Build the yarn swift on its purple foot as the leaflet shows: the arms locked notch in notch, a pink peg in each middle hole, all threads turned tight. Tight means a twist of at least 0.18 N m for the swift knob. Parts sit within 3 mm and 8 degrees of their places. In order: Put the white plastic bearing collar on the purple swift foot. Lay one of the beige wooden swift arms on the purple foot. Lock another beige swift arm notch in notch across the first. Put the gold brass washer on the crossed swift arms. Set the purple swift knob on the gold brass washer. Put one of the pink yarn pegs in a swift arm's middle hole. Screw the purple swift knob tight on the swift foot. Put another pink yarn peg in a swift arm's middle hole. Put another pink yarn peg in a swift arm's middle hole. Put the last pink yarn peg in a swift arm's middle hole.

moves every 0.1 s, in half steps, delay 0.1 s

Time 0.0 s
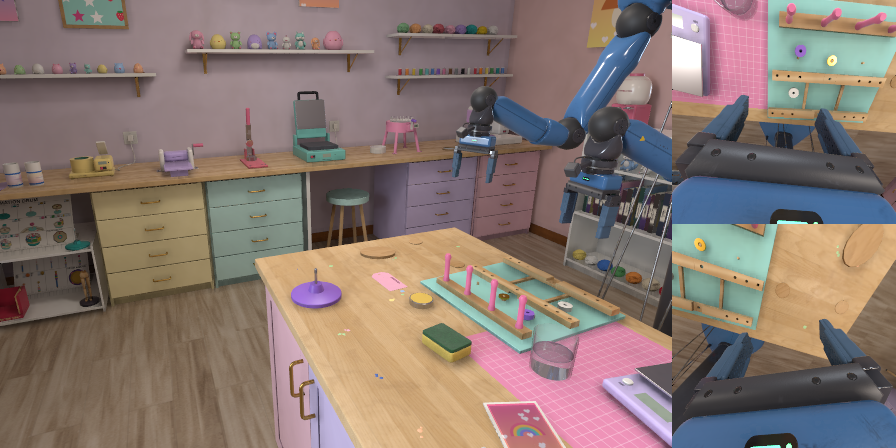C519 R604579586493600497421496561094e682548605 L641587492493600499470499595094e720554505

hold
B500499500
B500495500
B499489501
B498484502
B498479502
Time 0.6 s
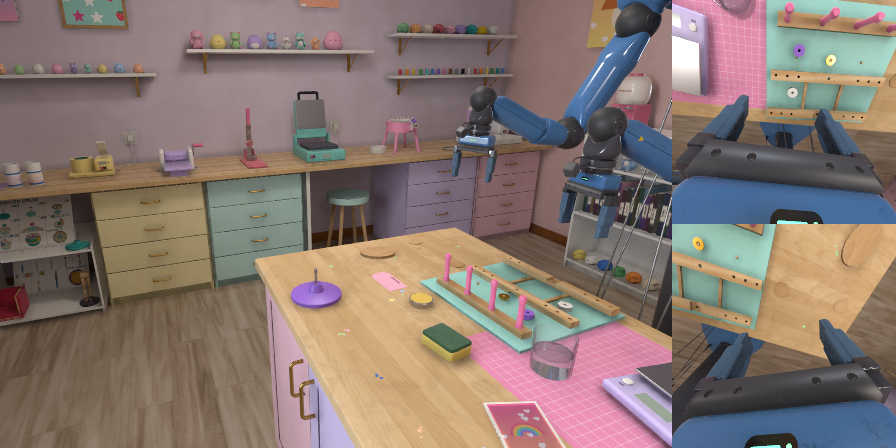C519 R604579588493600497421496561094e681548609 L641587494493600499469499595094e720554509

R500500506 B498474502
B497469503
B497465504
L501498502 B497461504
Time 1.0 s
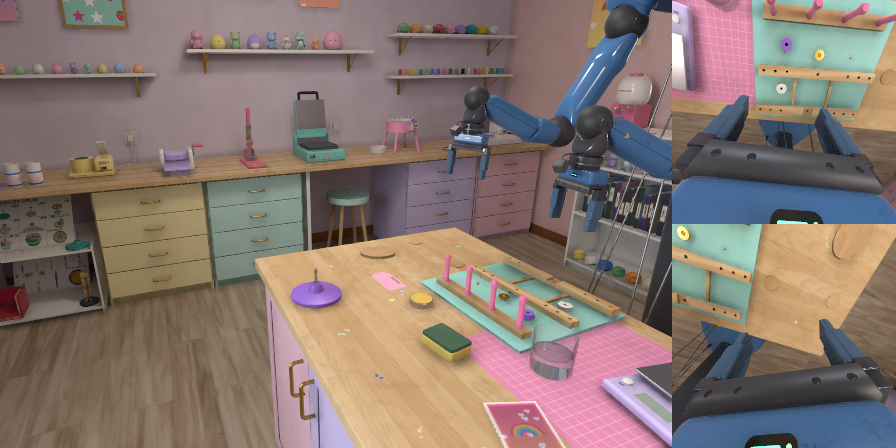C519 R602579600493600497420496561094e679548621 L640587506493600499469499595094e718554522

B496458504
B496454504
B496450504
B496447505
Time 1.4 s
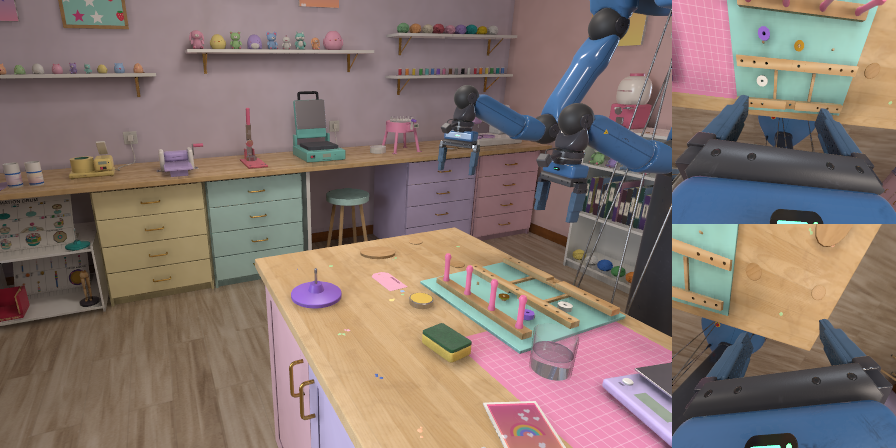C519 R599579614493600497420496560094e676548635 L638587522493600499467499595094e716554536

B495446506
B495444505
B495442505
B495441506
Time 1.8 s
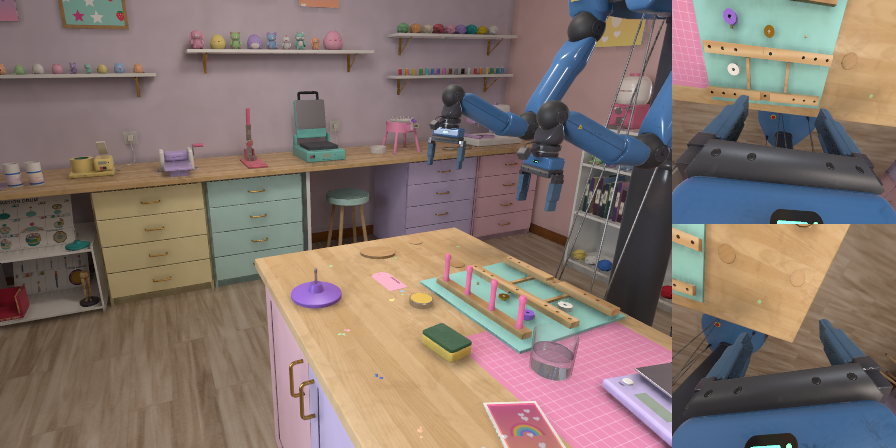C519 R594579636493600496419496558094e671548658 L634587544493600499466499594094e712554560

B495441506
B495441505
B495441505
B495442506
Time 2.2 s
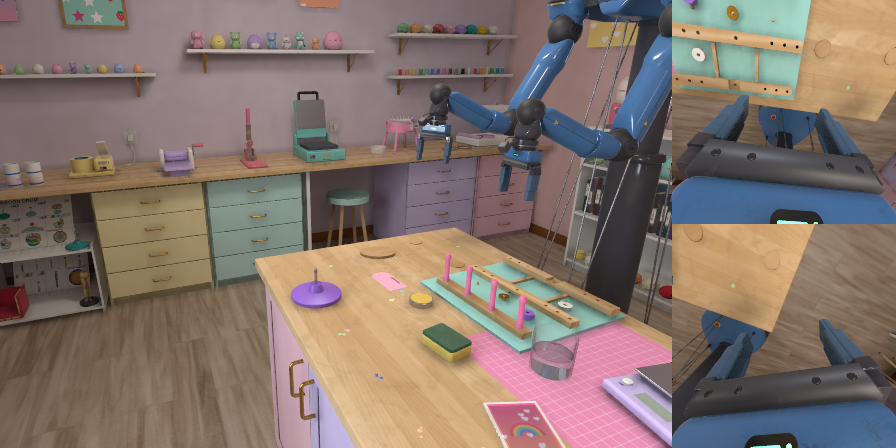C519 R588579660493600496418496557094e665548683 L630587568493600498464499593094e708554585

B495443506
B496446505
B496448505
B496450505
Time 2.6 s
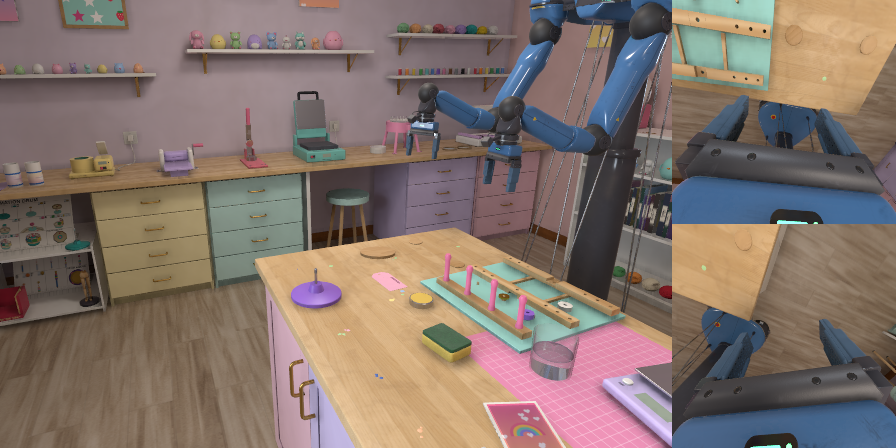C519 R581579685493600496417496555094e657548711 L625586594493600498463499593094e702554615

B496453504
B496457504
B496461504
B497465503
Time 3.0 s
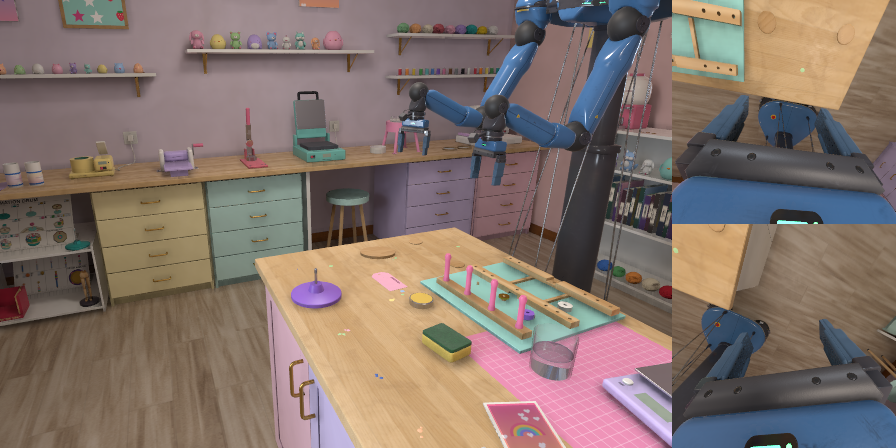C519 R576580703493600496416497554094e652548730 L621586613493600498461499592094e699554634

B497469503
B498473503
B498478502
B498484501
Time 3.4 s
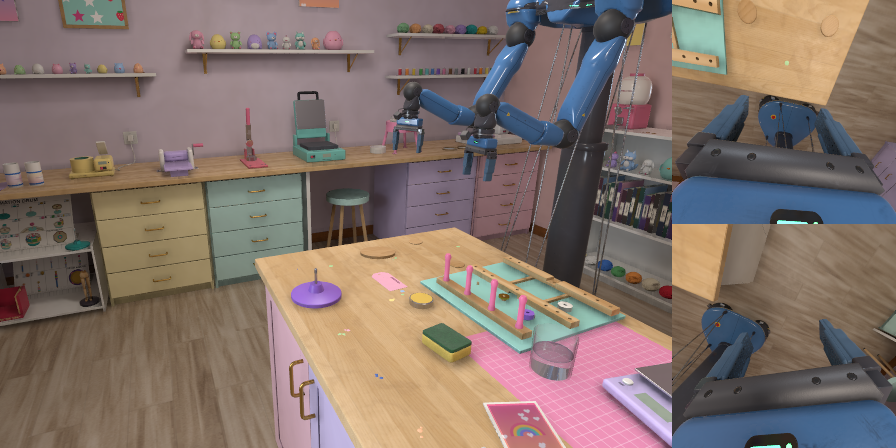C519 R573579714493600496416496553094e648548741 L619586624493600498460499592094e696554645

B499489501
B500494501
hold
hold
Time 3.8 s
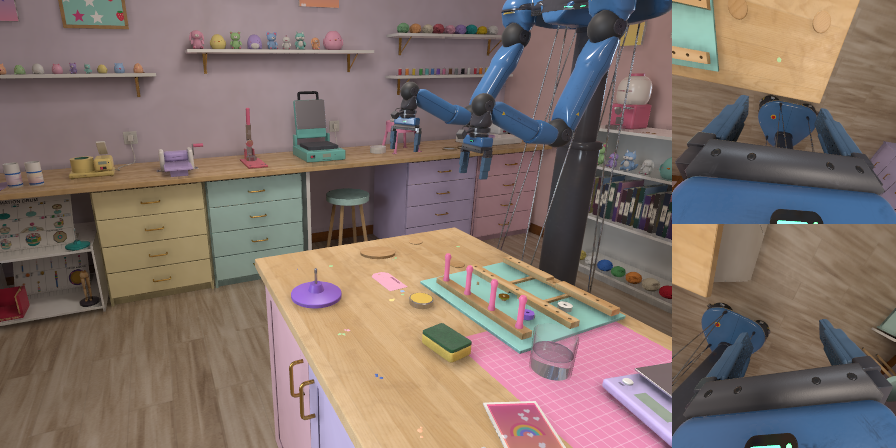C519 R572579718493600496415496553094e647548744 L618586628493600498460499592094e695554648

hold
hold
hold
R499488509495500504460 L503496491501482502460
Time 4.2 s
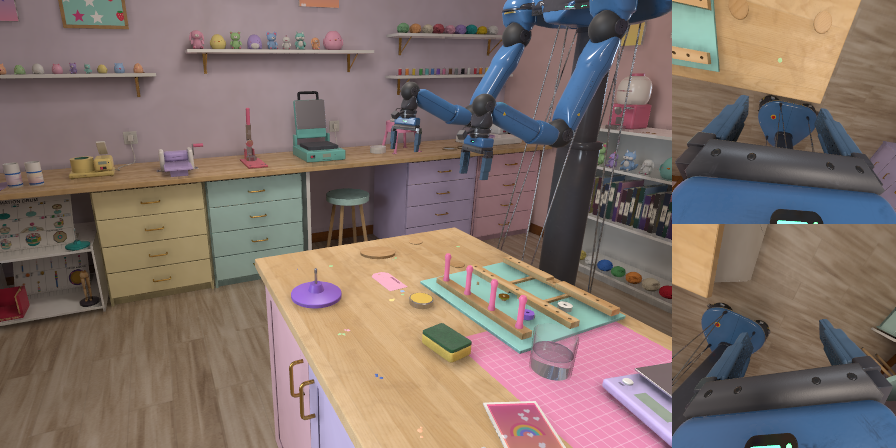C519 R572579717493600496415496553094e647548744 L618587627493600498460499592094e695554648

R496472514490502508460 L507492477500460506460
R496456520483504512460 L512488460501438508460
R495442529478504516500 L517484444502418512460
R492432534475504519460 L521482436505404515461
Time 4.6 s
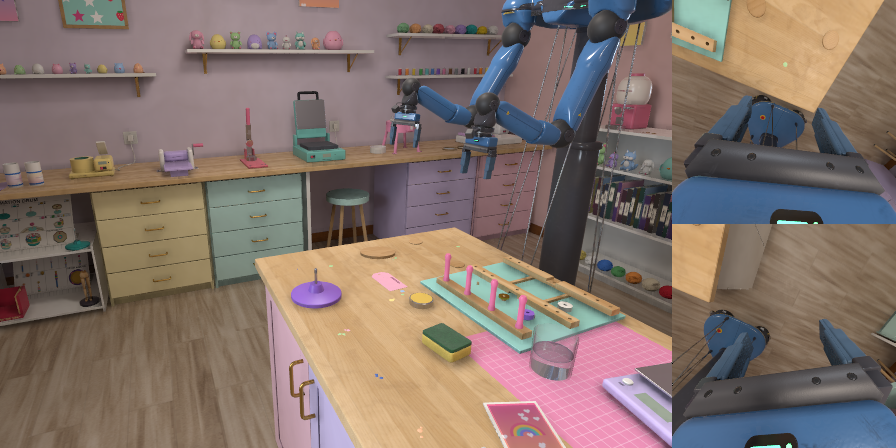C519 R571572721485598486417495555084e650550748 L620585621489599496430495571071e698554646

R493428536473506520467 L520482434508398518500
R491426537472506518500 L518480433509396520500
R491426537472504518500 L518480433511394520500
R491426537470504518500 L520482432513396521500
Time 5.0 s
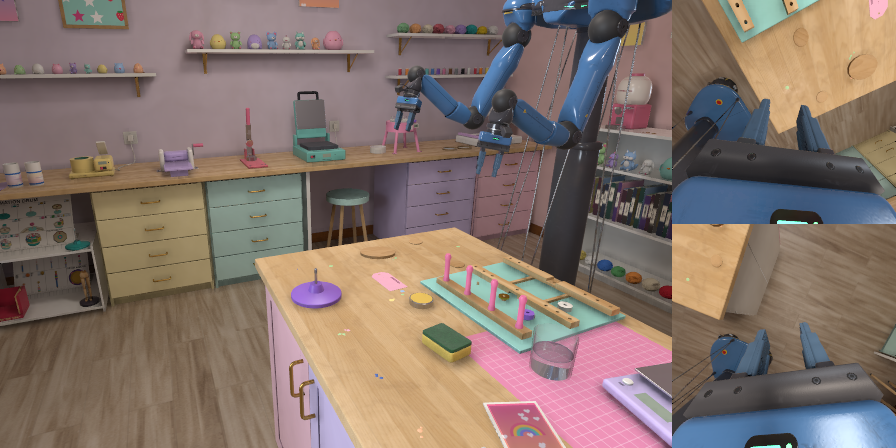C519 R570558728472591470420495559044e651551753 L623581608481598491402482510039e701555644

R491426537470506518500 L520482432516398524500
R492424539472506518500 L520480432519398525500
R492424539472504518500 L520480432521398527500
R493428536472502518500 L520480432522398528500
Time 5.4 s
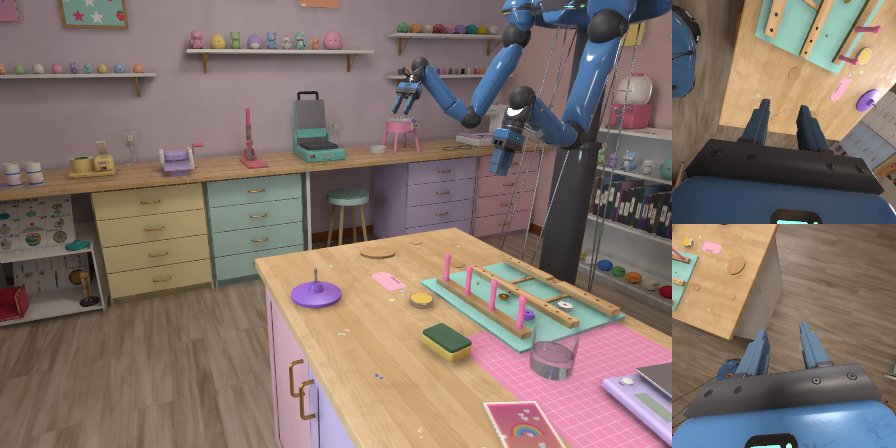C519 R568539738456575451423497564044e650551762 L628576590472595485438470428039e704555640

R494434532473502515500 L520480432525400530500
R494448525478502511500 L519480430527402531500
R495466516485502507500 L519480430530402532500
R498484507 L520480432532402534500
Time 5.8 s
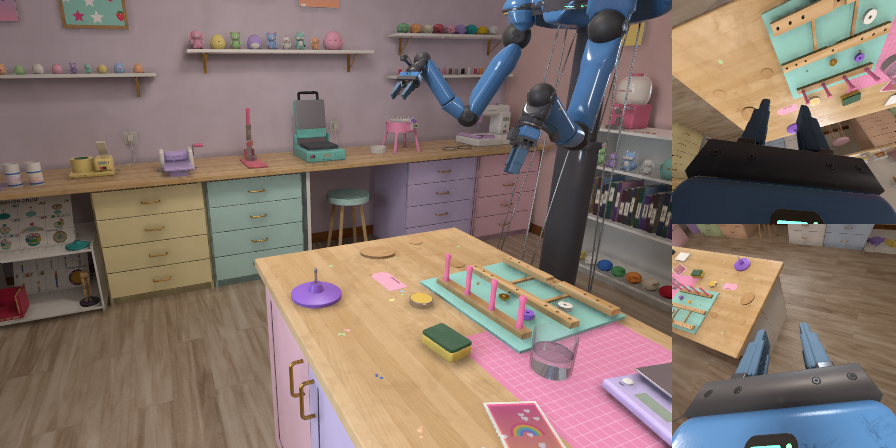C519 R567526744448560440424500565044e649550768 L632572575464591480513483402039e705554635

R501496502 L520480432533404535500
L520480432535406537500
L520480432539408540500
L520478432539410542500
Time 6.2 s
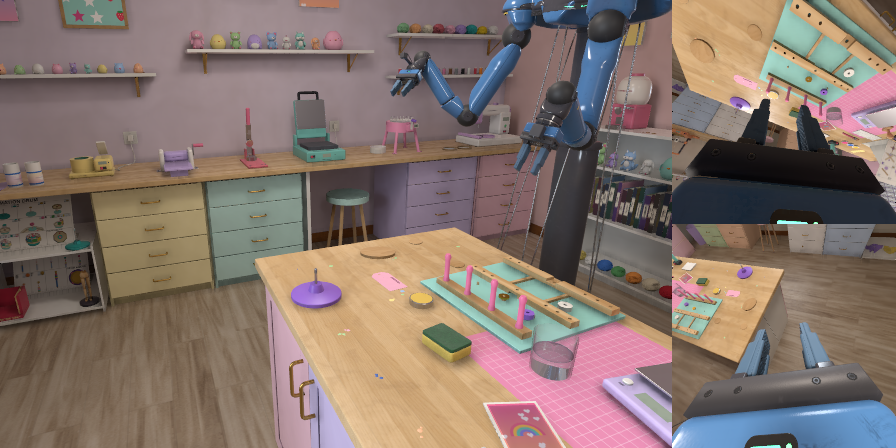C519 R566525745447559439424500566044e649550768 L635568561457587475570515430039e706554631

L520480432541410541500
L520478432544412542500
L520478432546414544500
L520480432549416545500
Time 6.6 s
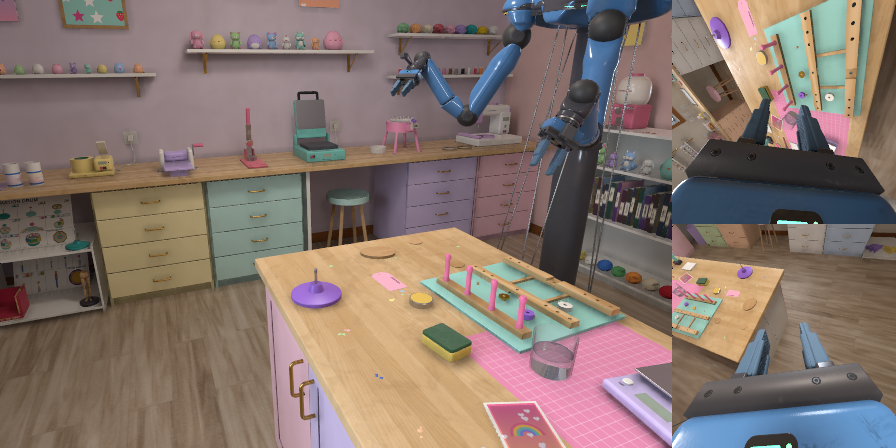C519 R567525745447559439424500565044e649550768 L639563546449581470585553499039e707552624

R500498500 L520480432549416547500
L522478432551418546500
L522478434552420548500
L520478434555422551500
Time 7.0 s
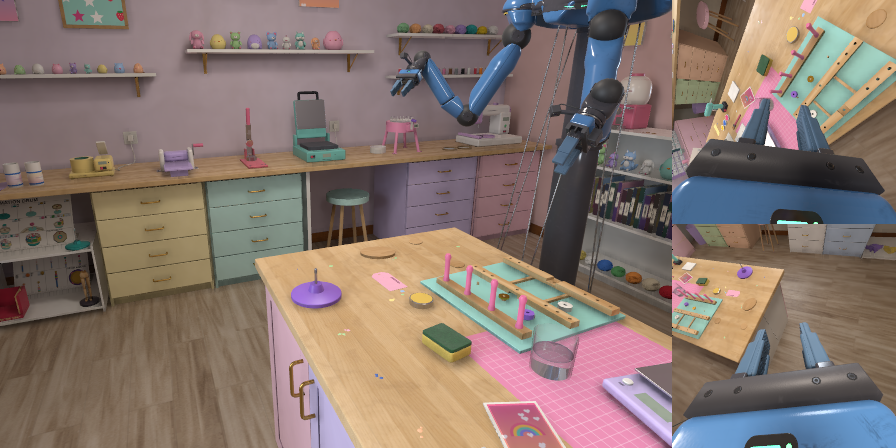C519 R566525745447559439424500565044e649549768 L644558529442574466533560573039e709547614

L520478434555426551500
L519478437554430549500
L517482442551438546500
L513486456539454535500
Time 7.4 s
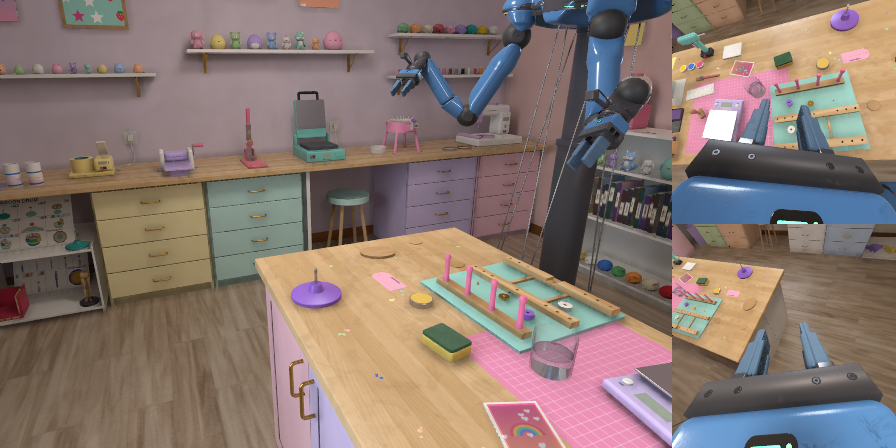C519 R566525745447559439424500565044e649549768 L648554514435566462468522592039e710543606

L510490472527468523500
L506494485513484513500
hold
L501498502500498500500
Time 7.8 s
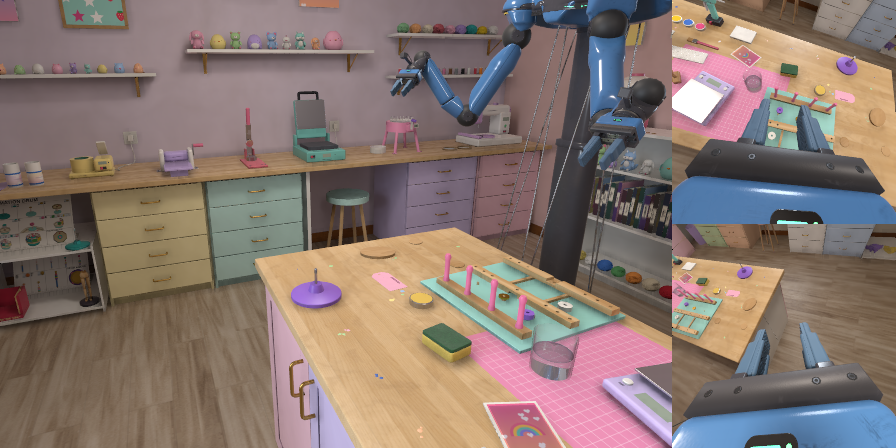C519 R566525745447559439424500565044e649549768 L649552508433563460449500586039e711542604

hold
hold
hold
R500504500 L500504500
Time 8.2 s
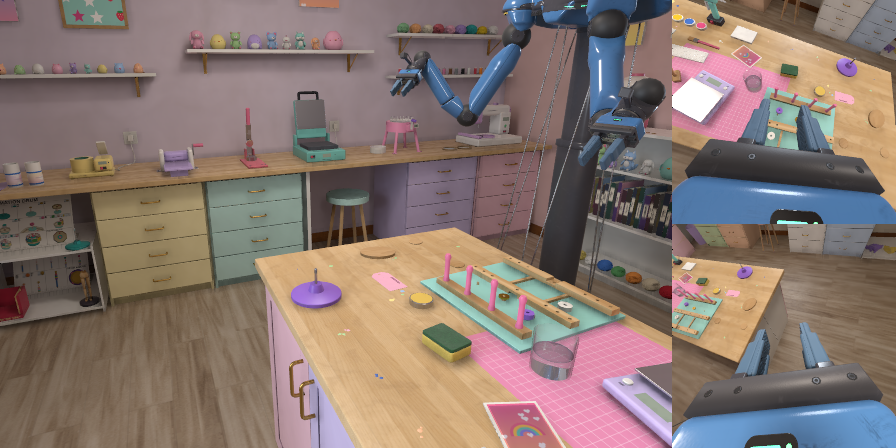C519 R566525745447559439424500566044e649549768 L649552509434563459448500585039e711542604

R500510500e502512499 L500510500e499510498
R502518499e500522500 L500518500e499520498
R500526500e500530500 L500526500e499528498
R500532500e500534500 L500532500e499534498
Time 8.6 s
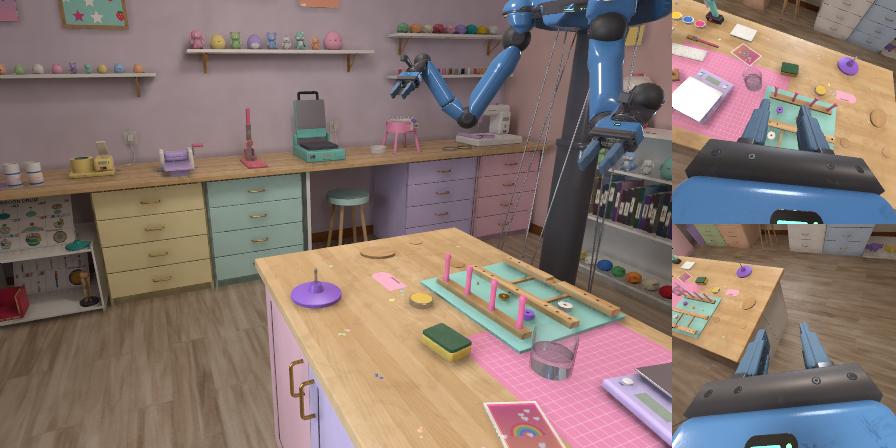C519 R567529745447559439424500566044e649554768 L649556509434563460448500585039e711546604

R500538500e502540499 L500538500e500538500
R500546500e506542498 L500544500e501540502
R500550500e510544499 L500548500e501540502
R501542502e504542499 L501544502e501540502
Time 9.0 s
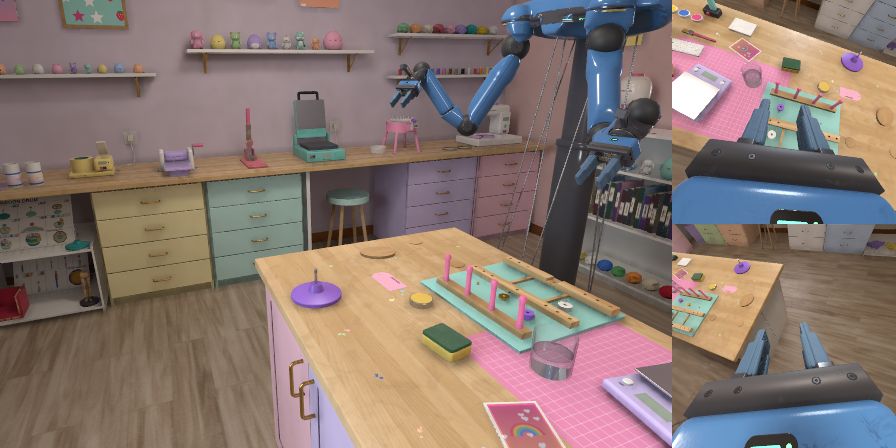C519 R566538745447559439424500565044e650560768 L649565509434563459448500585039e711552605

R501538502e502540499 L501540502e500540500
R500536500e500540500 L500536500e499538498
R500536500e500540500 L500536500e499538498
R500538500e500540500 L500540500e500540500
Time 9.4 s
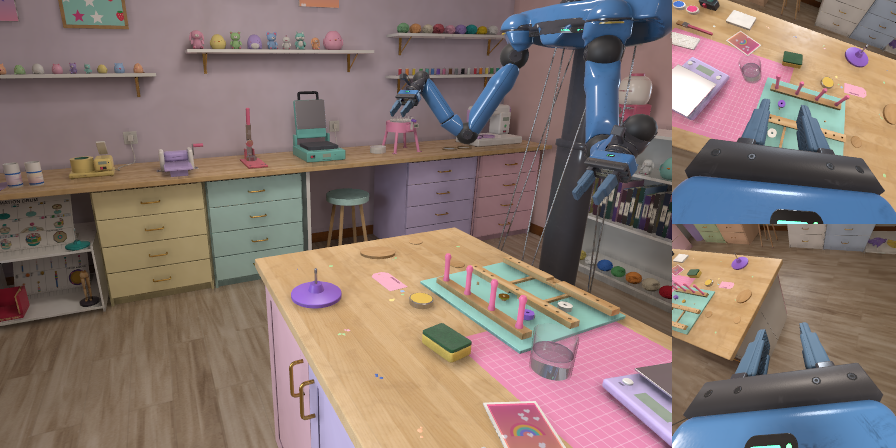C519 R566548745447559439424500566044e650571768 L649575509434563459448500585039e711563605

R500540500e502542499 L500542500e500540500
R500538500e502540499 L500538500e500540500
R500536500e500538500 L501536502e500538500
R500536500e500538500 L503536501e500538500
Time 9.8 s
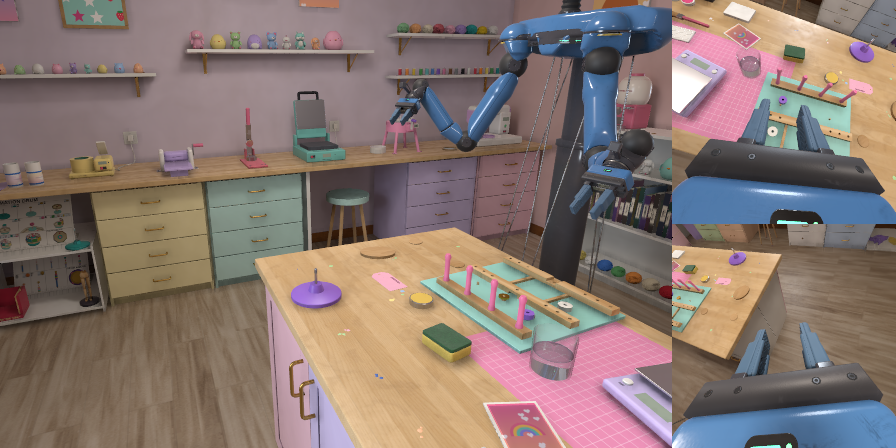C519 R566556745447559439424500566044e650580768 L649584509434563459448500585039e711572605

R501536502e500540500 L502536499e501538497
R501540502e502542499 L500540500e499540498
R500540500e502542499 L500540500e500540500
R500538500e500540500 L500538500e500540500
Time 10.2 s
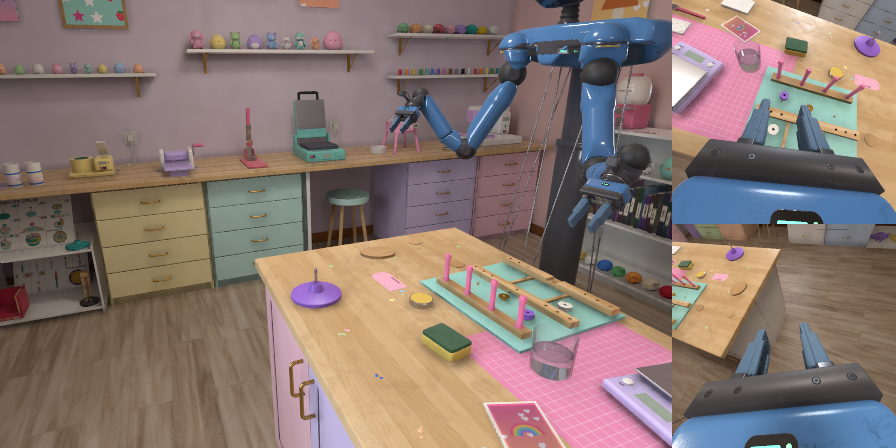C519 R566565745447559439424500566044e650589768 L649593509434563460448500585039e711581605

R500538500e502540499 L500538500e500540500
R500538500e502540499 L500540500e500538500
R500538500e502540499 L500538500e500538500
R500536500e500540500 L500536500e499538498
